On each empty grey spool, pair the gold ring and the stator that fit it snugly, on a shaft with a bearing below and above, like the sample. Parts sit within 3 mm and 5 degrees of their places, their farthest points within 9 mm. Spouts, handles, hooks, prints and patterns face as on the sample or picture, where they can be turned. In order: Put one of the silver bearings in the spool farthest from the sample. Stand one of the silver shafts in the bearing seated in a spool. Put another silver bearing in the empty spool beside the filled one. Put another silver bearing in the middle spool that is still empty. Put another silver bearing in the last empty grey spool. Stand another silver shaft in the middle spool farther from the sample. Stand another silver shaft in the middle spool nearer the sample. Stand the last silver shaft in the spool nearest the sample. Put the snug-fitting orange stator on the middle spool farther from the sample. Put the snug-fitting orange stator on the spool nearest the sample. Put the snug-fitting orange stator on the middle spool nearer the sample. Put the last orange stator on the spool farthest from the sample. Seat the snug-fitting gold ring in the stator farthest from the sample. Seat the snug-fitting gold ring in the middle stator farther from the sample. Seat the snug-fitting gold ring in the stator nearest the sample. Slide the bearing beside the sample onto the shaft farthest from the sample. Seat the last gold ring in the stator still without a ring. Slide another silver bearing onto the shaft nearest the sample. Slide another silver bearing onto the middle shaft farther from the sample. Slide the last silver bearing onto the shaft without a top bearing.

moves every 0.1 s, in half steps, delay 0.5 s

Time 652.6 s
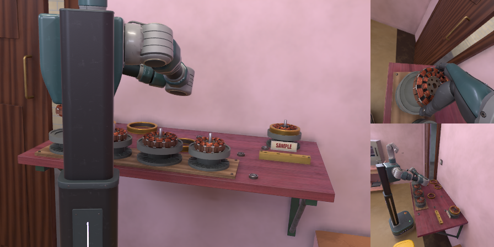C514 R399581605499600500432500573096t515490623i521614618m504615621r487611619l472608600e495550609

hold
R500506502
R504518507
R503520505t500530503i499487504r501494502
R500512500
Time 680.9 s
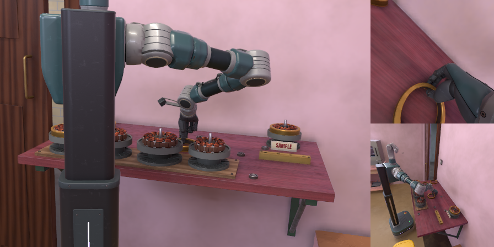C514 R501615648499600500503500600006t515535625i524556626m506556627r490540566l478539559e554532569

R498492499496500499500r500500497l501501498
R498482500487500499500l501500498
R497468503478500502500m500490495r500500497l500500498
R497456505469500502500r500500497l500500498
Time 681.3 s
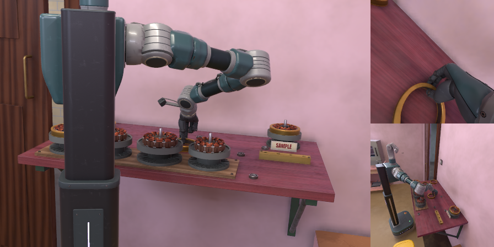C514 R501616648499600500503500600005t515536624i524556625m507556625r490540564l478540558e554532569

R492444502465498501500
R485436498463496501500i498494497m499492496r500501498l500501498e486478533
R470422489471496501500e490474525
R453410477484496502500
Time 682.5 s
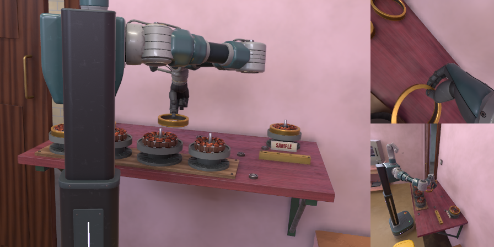C514 R486586640500595468497532595005t515534625i523555625m506555625r490542557l478542552e550524579

R394486442498490500500e439508561
R397494446498488500500e431508561
R409502451498490500500
R427512459498492500500
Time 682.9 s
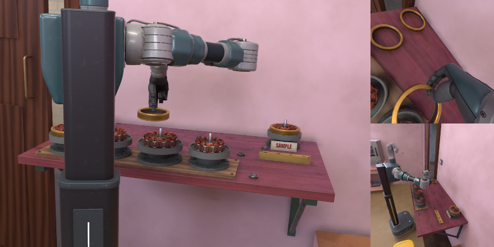C514 R466581629503595468488532594005t515534625i523555625m506555625r490542556l478542551e542524589

R448518468498494500500
R468518479
R483512490
R493504496t500521492m499492497r500501500
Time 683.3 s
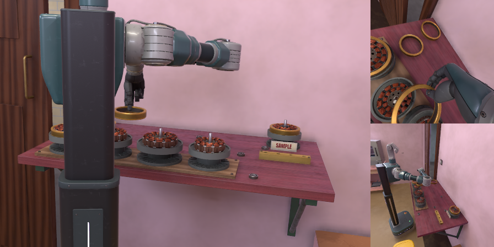C514 R445579618505595469481532593005t515534625i523555625m506555625r490542556l478542551e528526601

hold
hold
R498496499498500499500
hold
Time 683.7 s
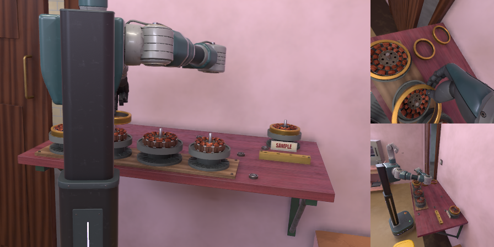C514 R436583612506595469478532592006t515534625i523555625m506555625r490542556l478542551e522530605

hold
R500498498
hold
R500504500
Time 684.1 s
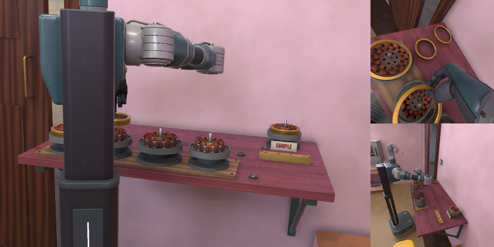C514 R435584612506595469478532592005t514535625i523555625m506555626r490543556l478542551e521530605

R499514504496500499500
R499522504
R499526502
R498524499
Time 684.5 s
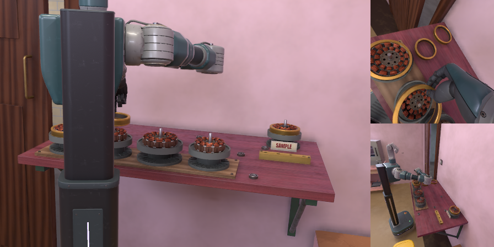C514 R435584612506595468478532592006t514535625i523555625m506556626r490543556l478542551e521530605

R498524499
R499520496
R500514498
R498508499500500500500t500511497i500497499m500496499
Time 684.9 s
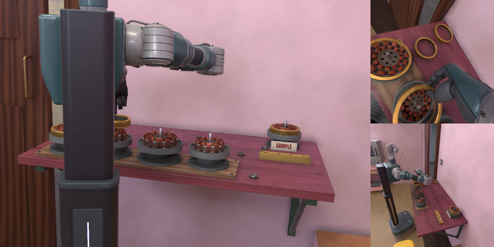C514 R436587613506594467478534592006t514535625i523555625m506556626r490543556l478542551e521532605

R498504499t500501500i500499500m500499500
Rt500499500i500501500m500501500
Rt500499500i500502500m500502500
Rt500499499i500503499m500503499
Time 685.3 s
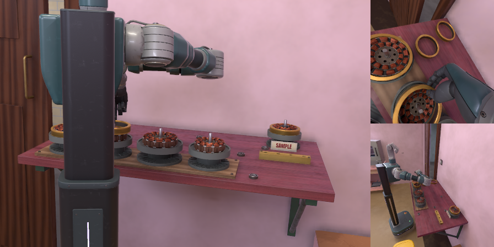C514 R435592613506594467478534592006t514535625i523555625m506556626r490543556l478542551e521535604

Ri500503500m500503500
Rt501497499i500506500m500505499r500498503l500499503
Rt501498500m500504500r500497504
Rt501499500r500498507l501498506
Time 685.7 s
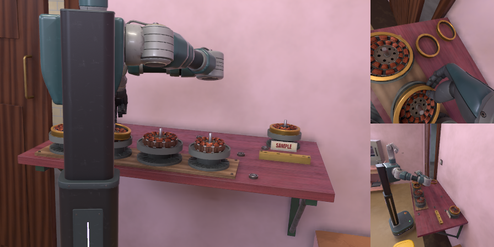C514 R435593613506594467478534592009t514532625i524555625m506557626r490543556l478542551e521535604

Rt501501500
Rr500500504l500500503
Rr500500502l500500502
Rr500500502l500500502
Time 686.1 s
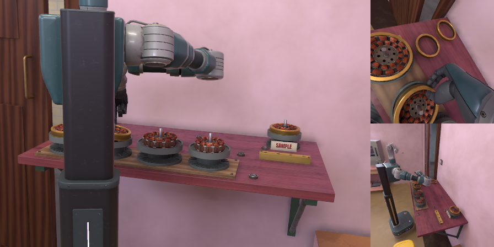C514 R435593613506594467478534592016t514530624i524560625m506561625r490542558l478541552e521535604

Rr500500502
hold
R499488494
R496468491
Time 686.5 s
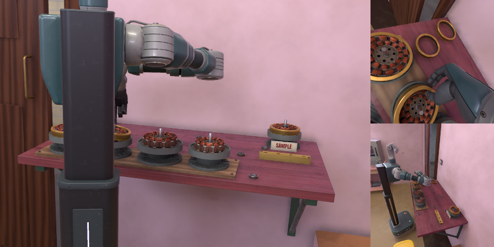C514 R435593613506594467478534592017t515530624i524562625m506563625r490540564l478540558e521535604

R489458474e494480508
R480462447e481484513
R475476428e473496515
R476490430e469506514
R482500447
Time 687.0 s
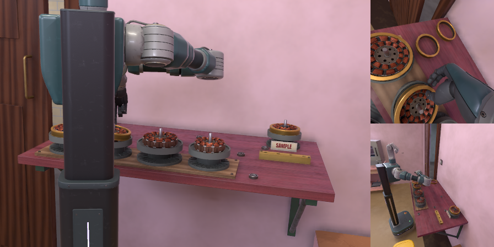C514 R435590613506594467478534592017t515530624i524562625m506563625r490540566l478539559e521534605

R487504464
R490506478
R493510489
R497512495
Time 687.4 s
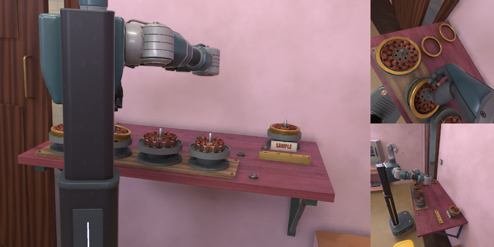C514 R431585601506594467478534592017t515530624i524562625m506563625r490540566l478539559e516532608

R498514499
R497514497
R497518497
R497518495i501506503
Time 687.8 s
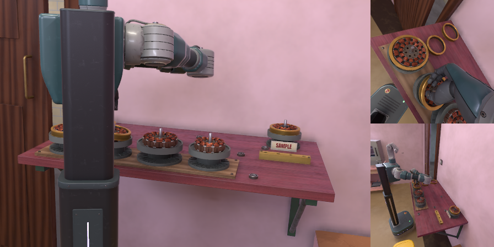C514 R430586596506594467478534592017t515530624i524562625m506563625r490540566l478539559e513534609

Ri501509504
Ri502512505
Ri502515505
Ri503516505
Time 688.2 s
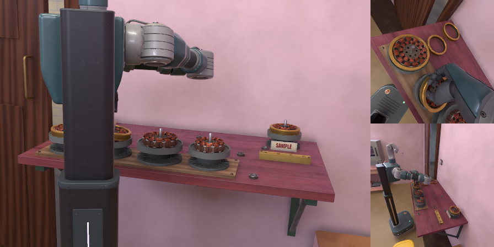C514 R429588596506594467478533592014t515530624i523556623m506563625r490540566l478539559e513535608

Ri503518504
Ri503519504
Ri503521504
Ri504522505
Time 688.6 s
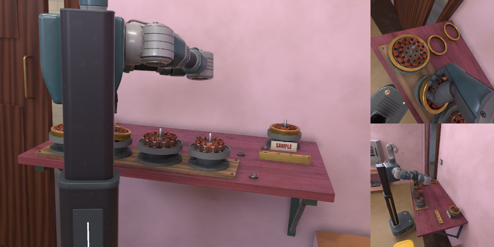C514 R429588596505594467478533592013t515530624i522555623m506563625r490540566l478539559e513536608

Ri504523505
R499508496i504524505
R499502496i504525505
R500496494t500497500i503529503m500504500
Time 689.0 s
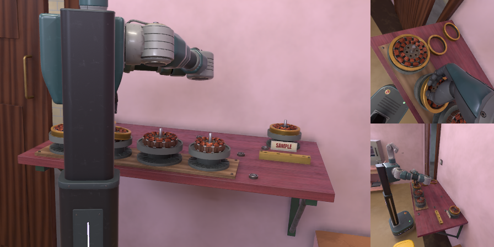C514 R429588596505594467478533592014t515530624i523556623m506563625r490540566l478539559e513536608

R503492487i503530502
R506496482i502526501
R506506484
R503514489i502514500
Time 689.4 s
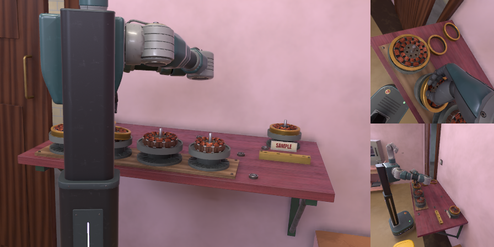C514 R429588596506594467478533592015t515530624i523559625m506563625r490540566l478539559e513536608

R502520491i501510500
R500526492i501508501
R500530492i501506501
R499534490i501506501
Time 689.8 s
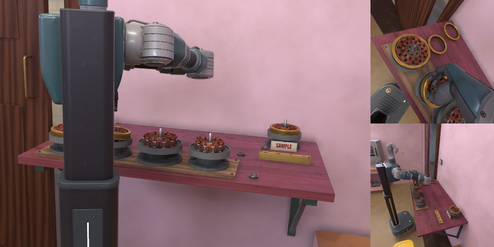C514 R430586593505594467478533592029t515528624i525576627m506567625r490540566l478539559e513535608

R500538485i501506502
R502538483i501507502
R503536481
hold
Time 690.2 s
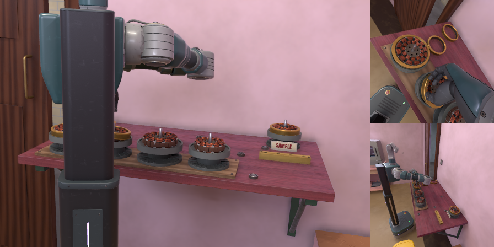C514 R430587594504595469478531593027t515527624i524573626m506567626r490540566l478539559e513536608

Ri502512504
hold
Ri502514505
Ri502516505
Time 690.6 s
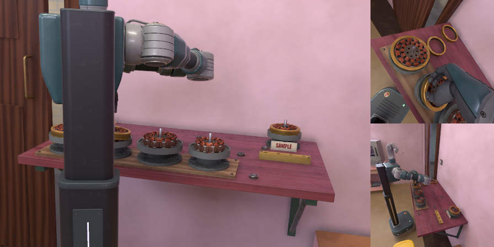C514 R429588595503595470478530593024t515527624i523565624m506567626r490540566l478539559e513537608

Ri502517504
Ri502519504
Ri502521503
Ri502522503
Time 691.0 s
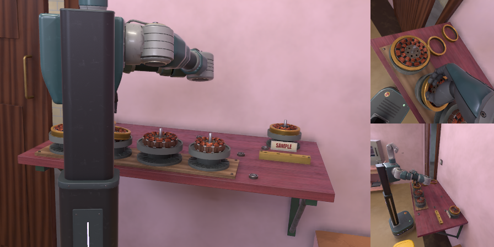C514 R429588595503595470478530593022t515527624i523562624m506567626r490540566l478539559e513537608

Ri502524503
R505524486i503525504
R502516491i503525504
R501508496i503526503
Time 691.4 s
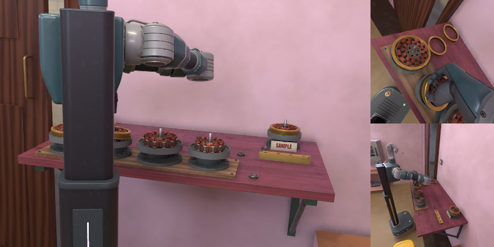C514 R429588594503595470478530593021t515528624i523560625m506567626r490540566l478539559e513537608

R499502502e497490505
R497492505i502525502
R497484505
R498480500
R497480497i501506500
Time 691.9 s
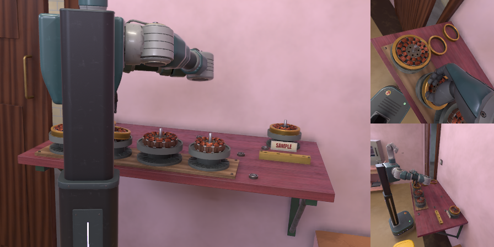C514 R429587594504595468478532592022t515528624i523563625m506567626r490540566l478539559e513536608

R499484494i499486499
Ri498481499
Ri498482498
hold
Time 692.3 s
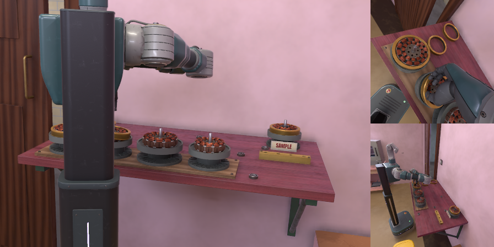C514 R429585594506594467478534592033t515528624i525585628m506567626r490540566l478539559e512534609

Ri500496499
hold
hold
hold
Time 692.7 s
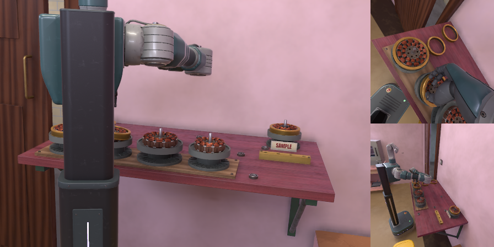C514 R429582594506594467478534592027t515527624i524573627m506567626r490540566l478539559e512533610

hold
R498502499
hold
hold
R497500497
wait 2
Re503496497
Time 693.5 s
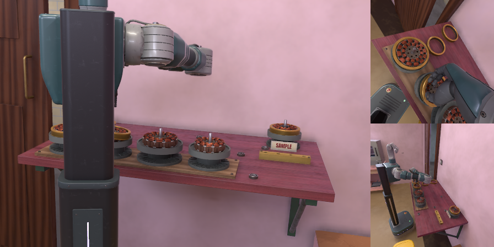C514 R429582594506594467478534592024t515528624i524567626m506567626r490540566l478539559e512533610

R500502498
Re505492495
Re505488495
R498500499e504484493
Re504484493
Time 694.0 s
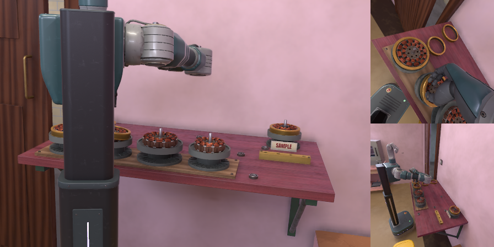C514 R429583594506594467478534592024t515528624i524567626m506567626r490540566l478539559e511532610

Re504482493
Re506482492
Re506482490
Re504480491
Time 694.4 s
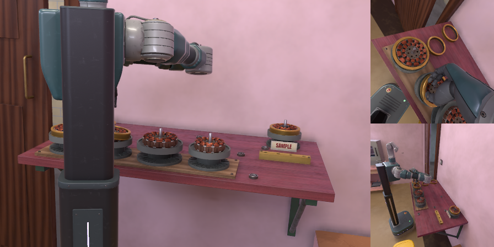C514 R429583594506594467478534592024t515528624i524567626m506567626r490540566l478539559e512530609

Re504480491
Re504478491
Re504476491
Re502480491
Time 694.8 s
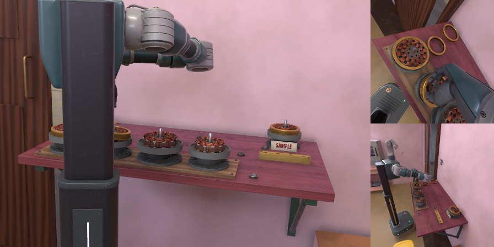C514 R429583594506594467478534591024t515528624i524567626m506567626r490540566l478539559e512526607

Re502484493
Re503488495
R500498498
hold
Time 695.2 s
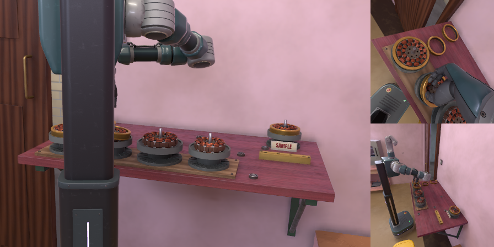C514 R429583594506594467478534591024t515528624i524567626m506567626r490540566l478539559e512522606

hold
hold
hold
hold
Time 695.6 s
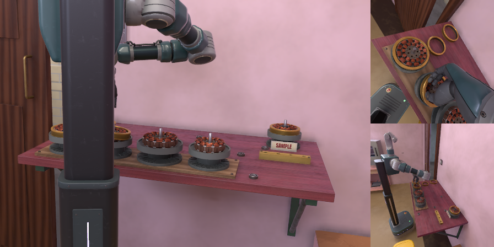C514 R429583594506594466478534591024t515528624i524567626m506567626r490540566l478539559e512519605

Rt500491501i500512500m501505500r500500502l501500501
Rt499471501i500529498m500519500r499503518l501497507
Rt499452493i499547490m499543494r497527543l499508531
Rt499450485i498549483m498550488r496568543l494544544
Rt498464483i497532486m498542484r496581521l488581521
Rt498481487i498518489r501560499l489576495
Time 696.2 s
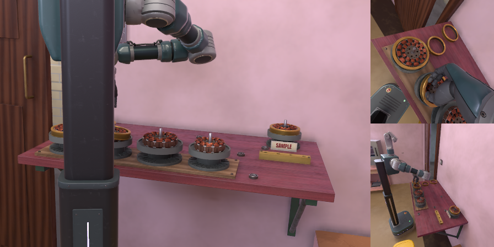C514 R429583594506594467478534591024t515527624i524567626m506567626r490540566l478539559e513519605

Rt502493493m499511492l497541483
Rt502497496i500503497r502512493l502512489
R501500498502498501500t502503503i500495504m500497503r500502500l503501499
R510504499508490508500t500503502i500497502m500499501
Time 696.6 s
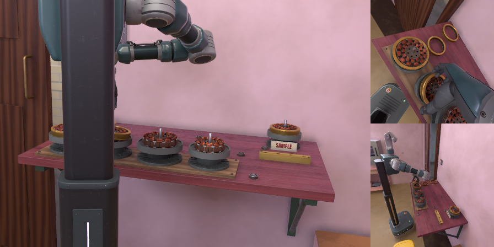C514 R429583594506594467478534591096t514476617i523619614m505613618r487583615l476561601e513519605

R519506501516484513500t500510507i500494504m500497502
R525508502519480518500t500502502i500498502m500498502
R525508502519480518500t500506504i500497502m500497501
R526508504517480518500t500498499i500500501m500499502
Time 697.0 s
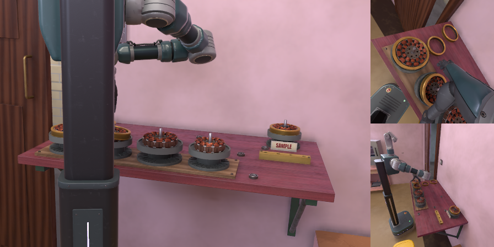C514 R429583594506594467478534591096t515464607i521629607m504630608r488627607l470621588e513519605

R524508504517480518500t500503501i500498501m500499500
R524508504517480518500t500509505i500494503m500497501
R521508501517482516500t500498499i500501500m500500501e556484453
R513504501511490512500i500503499
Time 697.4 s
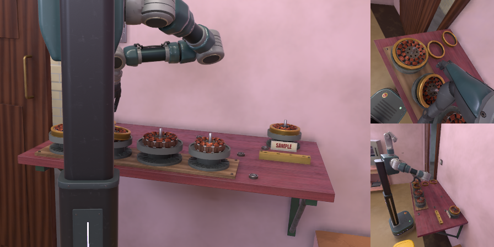C514 R433584595500597477465521591096t515471612i521624612m504626611r488626609l471621589e524519598

R504502499
R498500499500500500500
hold
hold
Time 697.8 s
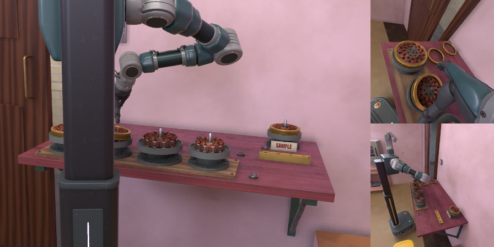C514 R438586597490599488450505587096t515476615i521620614m504624612r488626609l471621589e537516589

hold
hold
R498504499
R497522497503500503500
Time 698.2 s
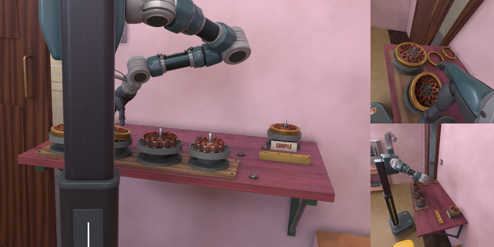C514 R439586597487599491448501585096t515469612i521624612m504625613r488626609l471621589e538516587

R499540494503500505500
R500544494
R499534496t500502502i500496503m500496503r500498502l501497503
R497522497t500504503i500494504m500494504r500495504l501495505
R497512497i500494504m500494504
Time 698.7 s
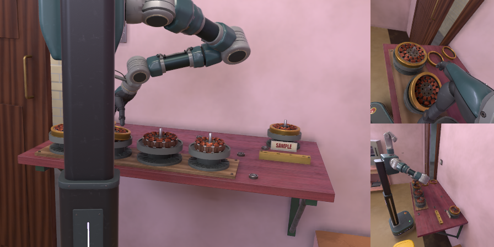C514 R438588597486599491448500585096t515469612i521624612m504625613r488626609l471621589e538517587

R500506498t500503502i500494504m500494504r500495504l501496504
Ri500495503m500495503r500495504l500495504
Rt500502501i500501500m500495504r500495504l500495504
R499500496t500502502i500501499m500500499r500494504l500495504
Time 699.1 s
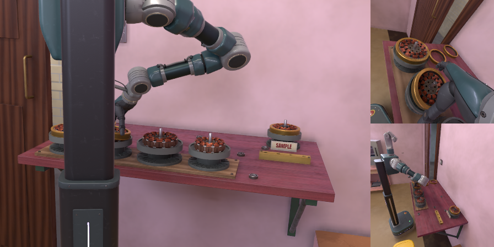C514 R438595597484598492448499585096t515471613i521621615m504622616r488624611l471618591e538521585

Rt500504502m500501499r500494503l500495504
Rt500504502r500494503
Rt500505502r500499500l500495504
Rt500504502r500499500l500494504
